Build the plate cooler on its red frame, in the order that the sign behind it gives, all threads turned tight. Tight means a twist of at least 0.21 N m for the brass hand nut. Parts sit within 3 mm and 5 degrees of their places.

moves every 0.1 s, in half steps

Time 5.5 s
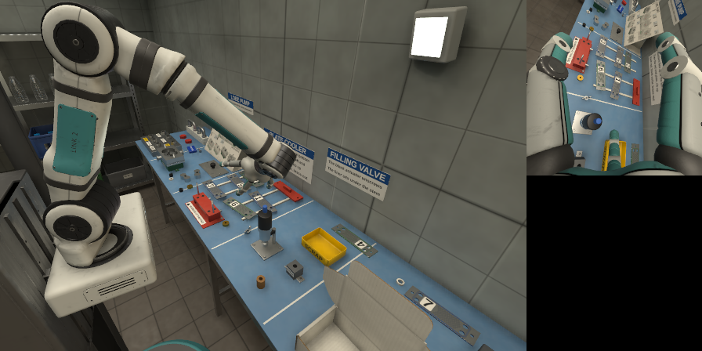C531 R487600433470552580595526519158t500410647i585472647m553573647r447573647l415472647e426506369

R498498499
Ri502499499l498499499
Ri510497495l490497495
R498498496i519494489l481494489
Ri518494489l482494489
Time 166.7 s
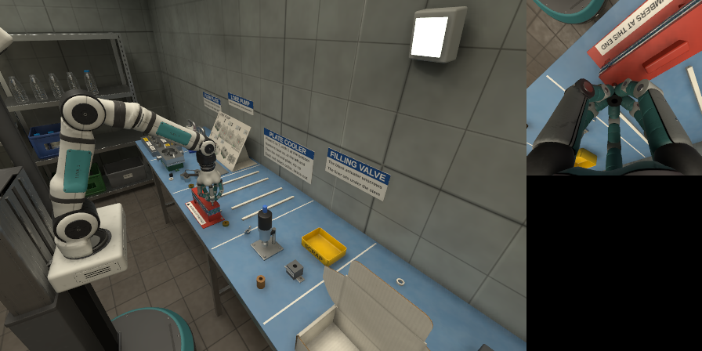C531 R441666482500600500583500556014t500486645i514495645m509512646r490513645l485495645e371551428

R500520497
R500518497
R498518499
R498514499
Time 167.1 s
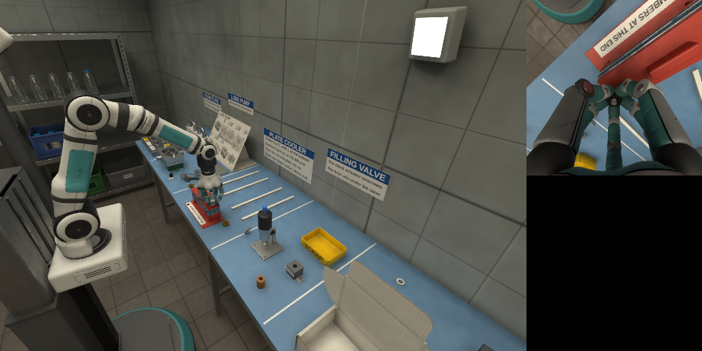C531 R441670482500600500583500556014t500486645i514495645m509512646r490513645l485495645e373552430

R500510497t500516490i478508485m485480484r516482485l523504485
R500504497t500506497i492503496m494493496r506494496l509502496
Rt500499500i500500501m500501500r500500501l500500501
Ri501500500r500501500l500500499
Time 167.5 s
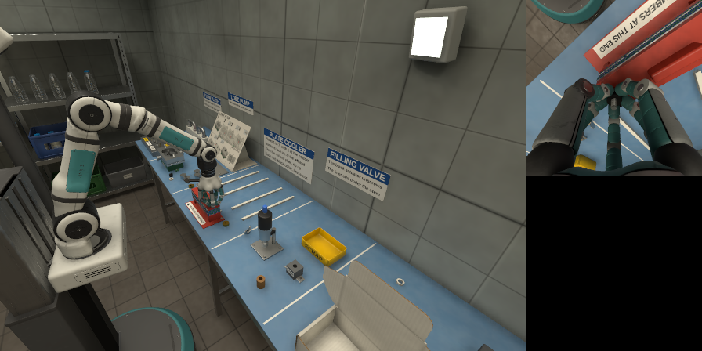C531 R441672482500600500583500556017t500484646i516495646m510513647r490513646l484495646e374552430

Rt500500499m500500499l500500499
Rt500500499i500500499m500500499r500501499l500500499
Rt500498499i502499499m501502499r499502499l498499499
Rt500492500i507498500m505506500r496506500l493497500
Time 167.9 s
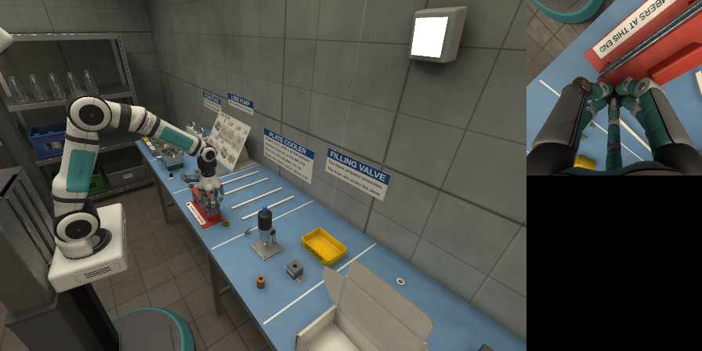C531 R441672482500600500583500556020t500483646i517494646m511515646r489515646l482495645e374552430

R500498497t500491500i510497500m505507500r495507500l490496500
Rt500493501i507498501m504505501r497505501l493498501
Ri503499501l497499501
Rl501500501
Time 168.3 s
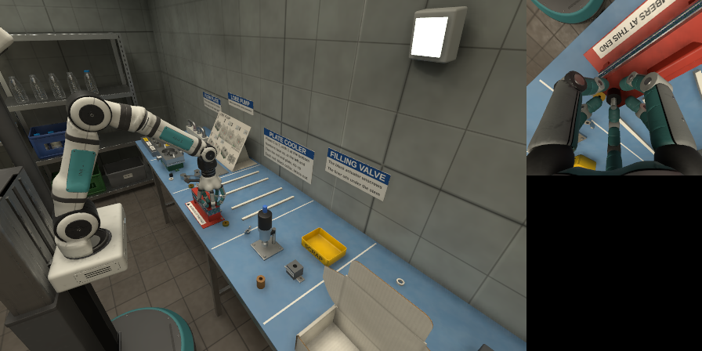C531 R441672482500600500583500556036t500474646i525492647m515521647r485521647l475492646e374552430

hold
hold
R498482499
R498462499
R500446497
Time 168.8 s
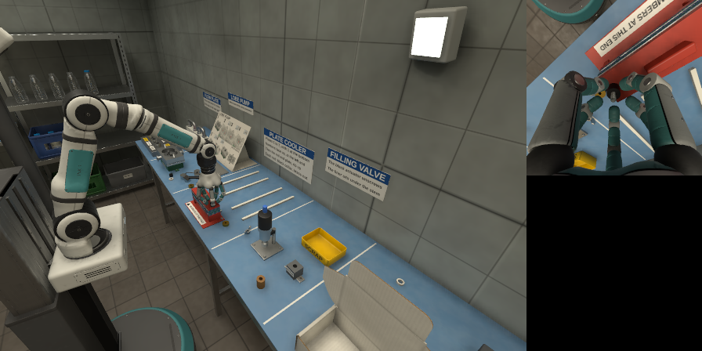C531 R441668482500600500583500556036t500474646i525492647m515521647r485521647l476492646e372552429

R494440500501498498500t500498500i502500500m501502500r499502500l498500500
R470440529504492495500t500496500i504499500m503504500r497504500l495499500
R442448561508486491500
R424462580516482485500
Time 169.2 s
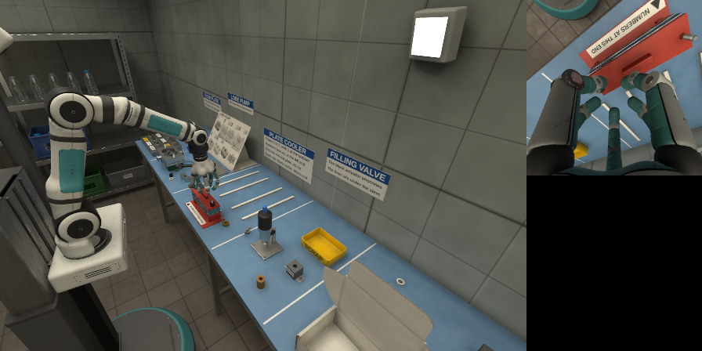C531 R433655491505600504578493562044t500470646i528491647m517524647r482524647l472491646e364549425

R420478584524480478500
R421486583531478476500
R421492583534474476500
R423494581535472477500
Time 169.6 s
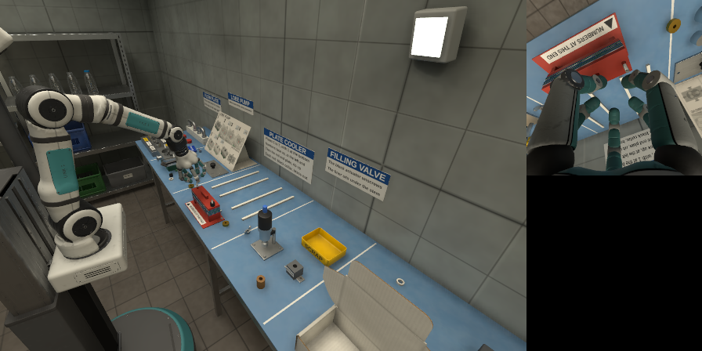C531 R418653508519595524565470569045t500470646i529491647m518525647r482525647l471491646e354546419

R421496583534472479500
R423498584530472483500
R422502586524470487500
R422504588513468490500
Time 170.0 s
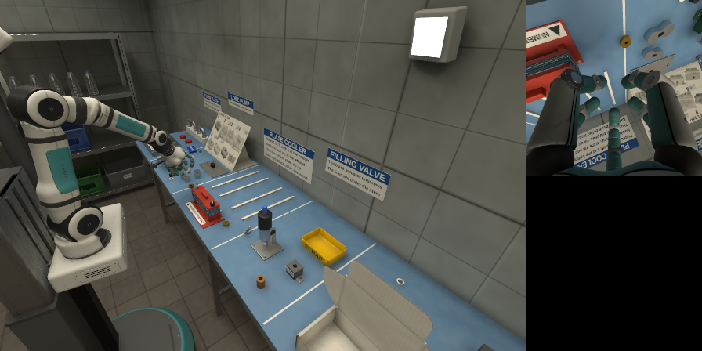C531 R400653529523584549542446573045t500470646i529491647m518525647r482525647l471491646e351546418

R422504591504468495500
R422506591490470499500
R422508591479470503500
R424512593469470505500
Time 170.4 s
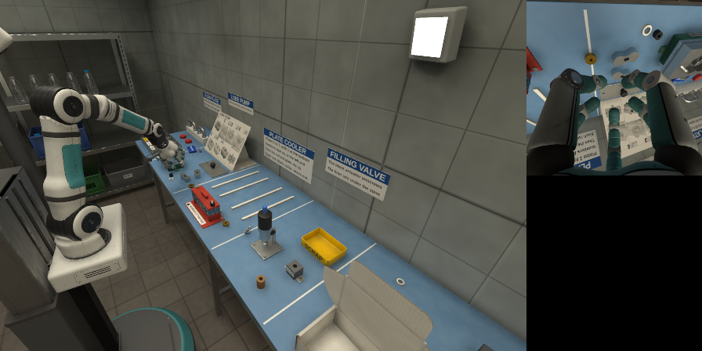C531 R383654549512589544524454586045t500470646i529491647m518525647r482525647l471491646e353549432

R426514590464472506500
R430516585464474506500
R432518579465476504500
R436526575466478503500
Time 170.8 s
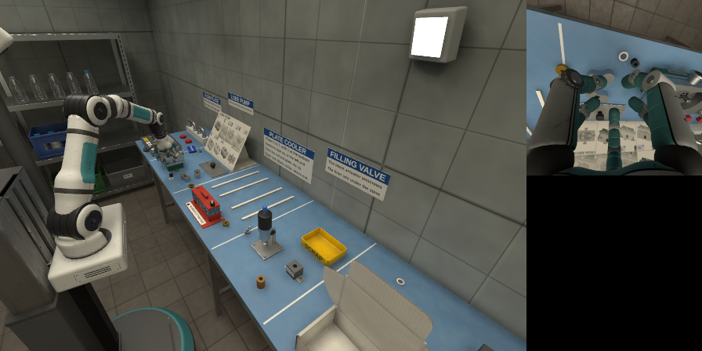C531 R367659567503598519508481598045t500470646i529491647m518525647r482525647l471491646e354560457

R439534571469480502500
R444542565476484503500
R455552553483486501500
R467554535489490501500
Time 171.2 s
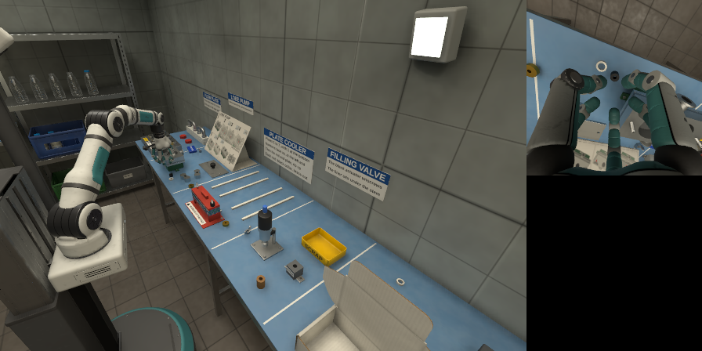C531 R356670580501600501497499600045t500470646i529491647m518525647r482525647l471491646e351579479

R483542517496494502500
R493522505500496500500
R498506499
hold
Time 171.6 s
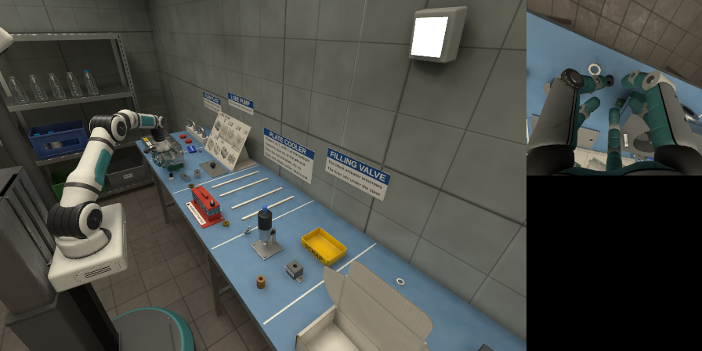C531 R355674582501600500494500600045t500470646i529491647m518525647r482525647l471491646e350585483

hold
R503524497502500501500
R504548498
R504558498
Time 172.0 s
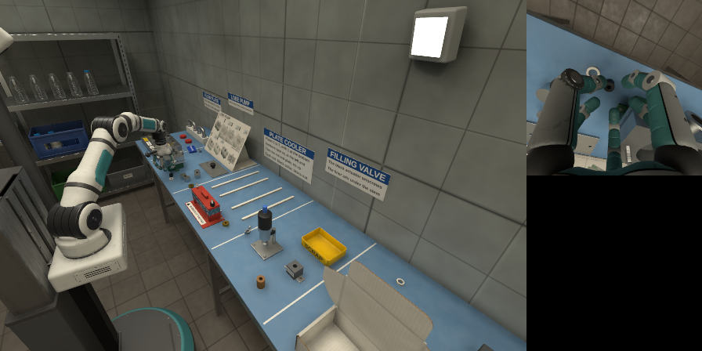C531 R356681582500600500494500600045t500470646i529491647m518525647r482525647l471491646e351586484

R501554498
R498546496
R498534496
R500524497
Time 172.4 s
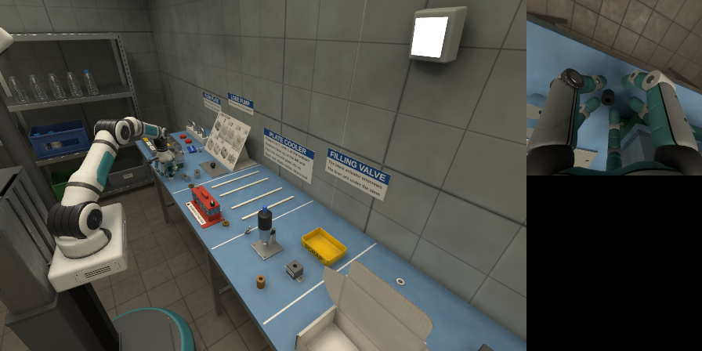C531 R356691582500600500494500600045t500470646i529491647m518525647r482525647l471491646e351590486

R500516497
R498506499
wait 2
R500498497
R498498496
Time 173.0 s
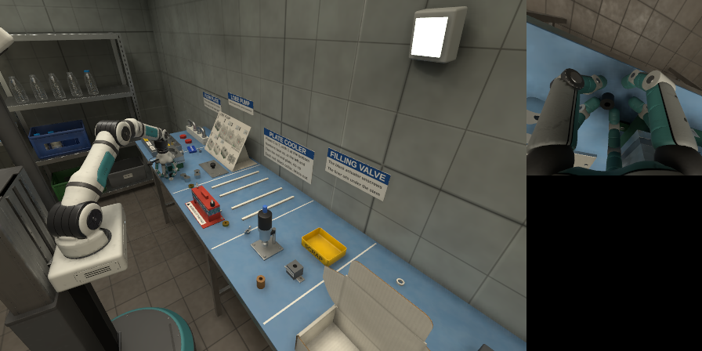C531 R356693582500600500494500600045t500470646i529491647m518525647r482525647l471491646e351591487

R492498491
R483496486
R480496486
R482496487
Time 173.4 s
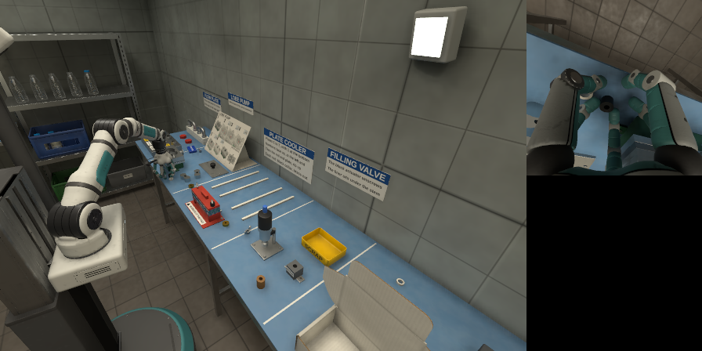C531 R353693580500600500494500600045t500470646i529491647m518525647r482525647l471491646e350589486

R489498491
hold
R512498502
R523500507
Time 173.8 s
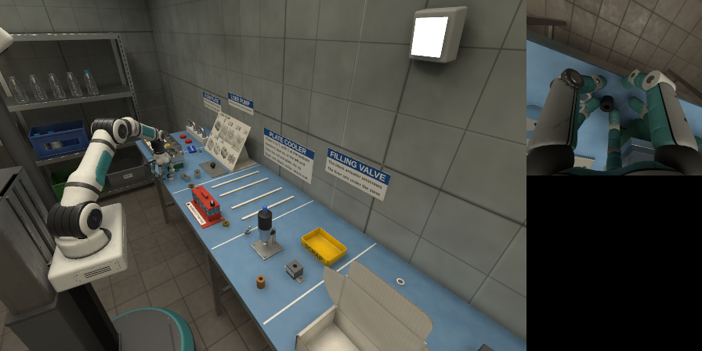C531 R352693580500600500494500600045t500470646i529491647m518525647r482525647l471491646e350589486

R519500506
R507498501
hold
Rt500501500i498501500m499499500r501499500l501500500
R501498498t500501500i499500500
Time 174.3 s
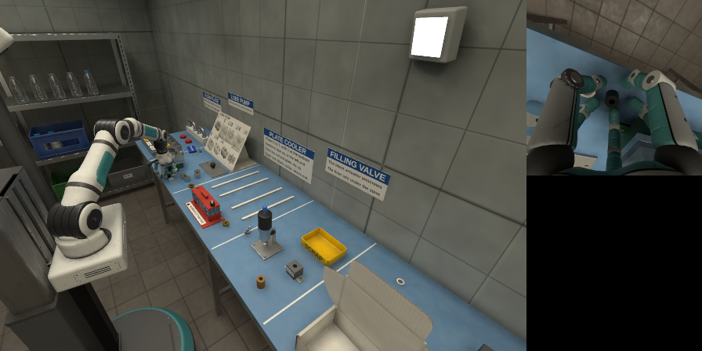C531 R355693581500600500494500600045t500470646i529491647m518525647r482525647l471491646e351590486

R506498500t500507497i490503496m494492496r506492496l509503496
Rt500501500i499500500m499499500r501499500l501500500
Ri499501500m499499500r501499500l501500500
Rt500506498i490503496m494492496r506492496l509503496
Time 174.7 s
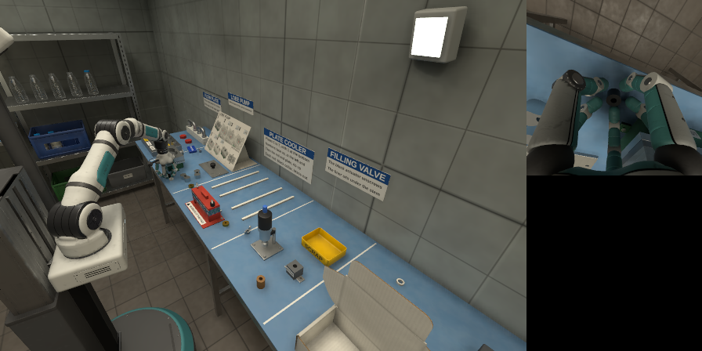C531 R356693581500600500494500600036t500473645i524492645m515521645r485521645l475492645e351590486

Rt500499501i501500501m500501501r499501501l499500501
Rt500501500i498501500m499498500r501498500l502501500
Rt500497502i506498503m504505503r497504503l495499503
R501498498
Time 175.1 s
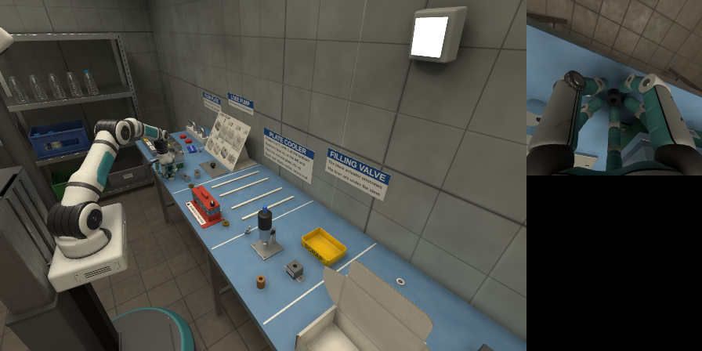C531 R356693581500600500494500600033t500474646i522493645m514519645r486520645l477493645e351590486

R503498500l498499501
R503498500t500503500i497501500m498498500r501498500l502500500
R500496500t500506500i493502500m496494500r504495500l506502500
Rt500509500i490503500m494491500r506492500l509503500
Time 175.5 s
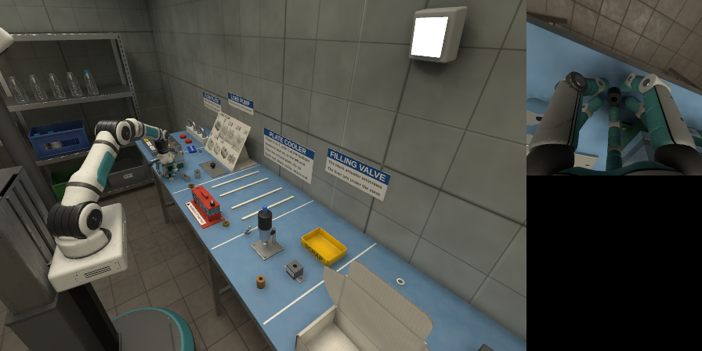C531 R356693582500600500494500600033t500476647i522493647m514520647r486519647l477492646e351591487

Rt500510500i495502500m494492500r506492500l510503500
R500498497t500505500i494502500m497496500r503496500l505501500
Rt500504500m497497500r502497500l505501500
Rt500508495i487504493m492489492r507490493l511504493
